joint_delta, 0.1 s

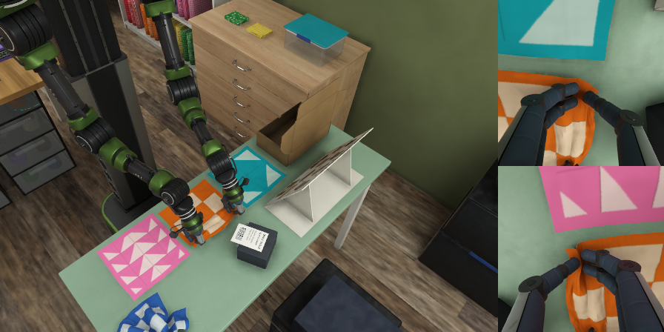R joints -14 16 67 -13 -45 -160, 614 -108 15, 0 0 -100, -100 0 0, 2, tips 0 -10 143, 12 9 145, -12 9 145. L joints -17 18 64 -15 -45 -156, 619 79 17, 0 0 -100, 100 0 0, 6, tips 0 12 145, 12 -11 146, -12 -11 146. Torso joints 723. Base. Camera 1191 -434 1204, -45 46 -77, 70 71 2

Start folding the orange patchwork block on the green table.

R500500495500502500508t500496502i500503501m500503502 L500501496500503501494t500496498i500503499m500504499 B500500500
